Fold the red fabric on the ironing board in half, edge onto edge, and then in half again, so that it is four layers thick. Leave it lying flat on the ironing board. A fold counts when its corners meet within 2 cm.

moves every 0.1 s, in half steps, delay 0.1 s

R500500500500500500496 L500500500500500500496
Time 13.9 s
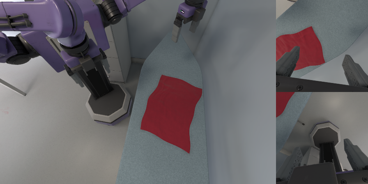C561 R457592318500600500417500445094e373536317 L547592370500600500583500555094e528571444

R508504494498498497500 L496504498500510500500
R524512485494494495493 L491512494500526500493
R546524475489490488500 L486526490500552500500
R567538462484484484493 L481538484500576500492
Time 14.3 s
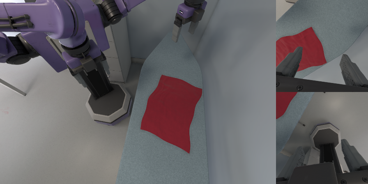C561 R461594315504600497419501442075e375537317 L545595369500600500591500541075e528571444

R579548456482482481500 L478548483500594500500
R586554451480480480493 L476556480500602500494
R586558451480480480500 L474560481500606500500
R584560452482480478493 L474562481500606500493
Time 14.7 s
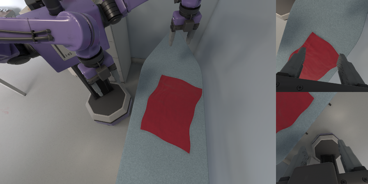C561 R473602309513598488425502434069e382542314 L542602366500600500600500494069e529574445

R582564454482482478500 L474566481500606500500
R581568455482482478494e542536487 L476570483500606500494
R579570456480482480500 L476574483500608500500
R577572457480482480494 L477576485498608501494
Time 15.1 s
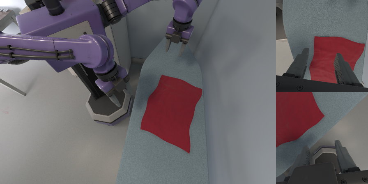C561 R486612301525595481432503427056e389547312 L538613363500600500579500439056e529576445

R574576459482482481500 L478578483498606501500
R573578461483482480495 L478580483500606500495
R570582460484484482500 L478582483500606500500
R568584461484484482495 L480586485500606500495
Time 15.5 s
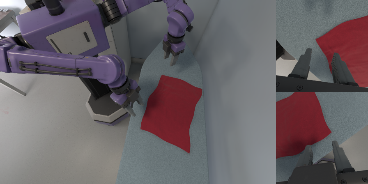C561 R499626294538589475440502420040e396555309 L534628360500600500525500403040e530579444

R563588465486486483500 L481590487500602500500
R560592467486486483500 L482592488500596500500
R551584471488488486500 L483586490500582500500
R540572477489490488500 L487574492498564501500
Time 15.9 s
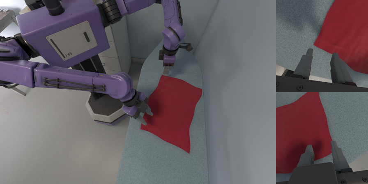C561 R508640289546584472447501415040e402566308 L532642359500600501474501403040e531581442

R526550484 L491552494498542501500
R514528492497496495497 L496528498498522501497
R505510497498498497497 L497510500500508500497
hold
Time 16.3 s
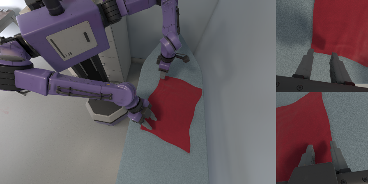C561 R510645287549582471449500414037e405571307 L531647358500600500461500408037e532582441

hold
hold
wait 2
R500522500 L500522500
R502546499 L498546501
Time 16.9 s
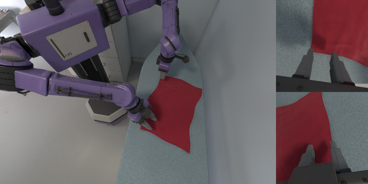C561 R510645287550582470449500414037e405571307 L531647358500600500461500408037e532582441

R502560499 L500560503
R502556499 L501556502
R500536500 L500536500
R498520501 L500518500
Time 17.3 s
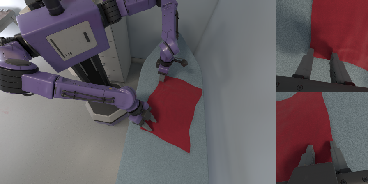C561 R511653287549582471449500414037e407575307 L531656358500600501461500408037e532584440

hold
hold
hold
R500502500 L500502500
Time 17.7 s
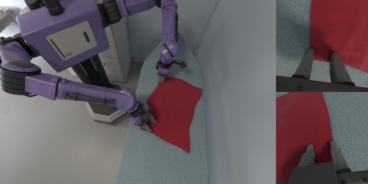C561 R511655287550582470449500414037e407576307 L531657358500600500461500408037e532584440

R500504500 L500504500
hold
L500504500
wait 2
R502504503 L497504495
R505504507501500502490 L496504491500500500490
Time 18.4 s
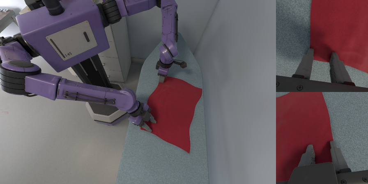C561 R511655287550581470449500414037e407576307 L531657358500600500461500408037e532584440

R508504511 L494504487
R509504513501500502490 L494504485500500500490
R509504516 L494504485
R508504514500500500490 L495504486500500500490
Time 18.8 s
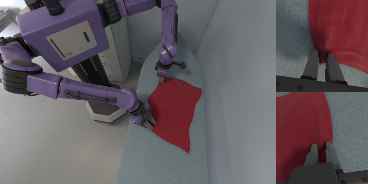C561 R512655289549582470449500414010e408576308 L530657356500600500461500408009e532583438

R508504514 L494504485
R508502511500500500495 L495504486500500500495
R507500510500500500495 L496500488
R505496507 L498496494
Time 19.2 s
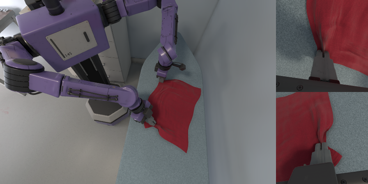C561 R513655291549582470449500414002e409576309 L529657354500600500461500408002e533583436

R502482503 L500482497
R500468500 L500468500
R499456498e492474503 L498456501
R497456500e492474503 L498456501
